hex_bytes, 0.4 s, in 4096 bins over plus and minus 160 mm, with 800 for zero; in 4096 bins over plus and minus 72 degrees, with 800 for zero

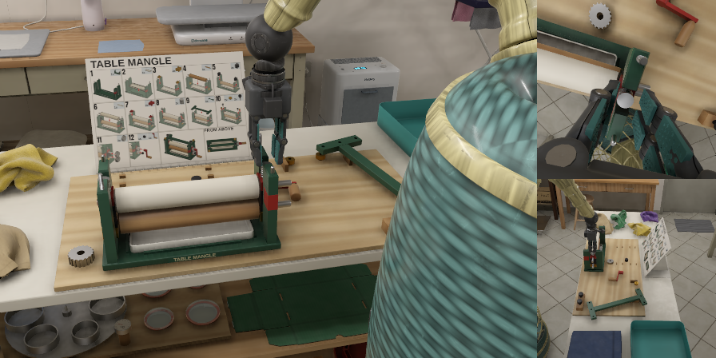R 6 496 999, 0 100 0, 97 0 23, 29. Base. Camera 706, 1 49 87, 100 -2 0

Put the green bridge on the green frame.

8E3AE77598028127B1934800800800
